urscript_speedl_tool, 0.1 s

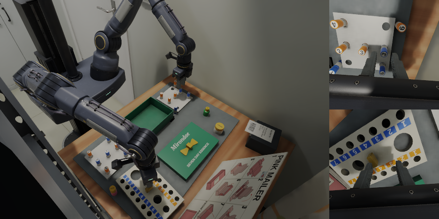R -40 705 299, 3 100 -1, -35 2 94, 46. L 110 701 807, 0 100 0, 64 0 77, 29. Base. Camera 784, 2 75 67, 100 -3 0

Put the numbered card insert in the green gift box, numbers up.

speedl(in_tool([0.007, -0.019, 0.004, 0.00, -0.02, 0.72]), a=5) # right
rq_move(148) # right
speedl(in_tool([0.000, 0.000, 0.000, 0.00, 0.00, 0.00]), a=5) # left
rq_move(188) # left
set_base([0.000, 0.000, 0.00])
